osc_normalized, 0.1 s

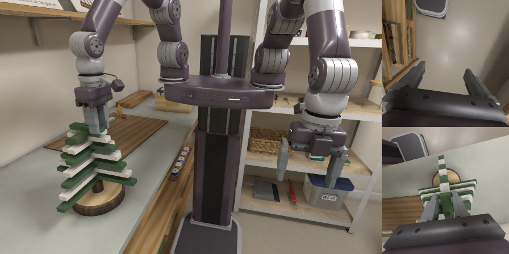R 435 -304 272, 1 0 -100, 100 -4 1, 34. L 499 246 239, 0 0 -100, 0 100 0, 94. Base. Camera 957 77 531, -90 -19 -39, -21 98 2

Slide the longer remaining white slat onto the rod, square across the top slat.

[0.005, 0.019, 0.044, 0.000, 0.000, 0.000, 0.28, 0.000, 0.000, 0.000, 0.000, 0.000, 0.000, -1.00, 0.000, 0.000, 0.000]
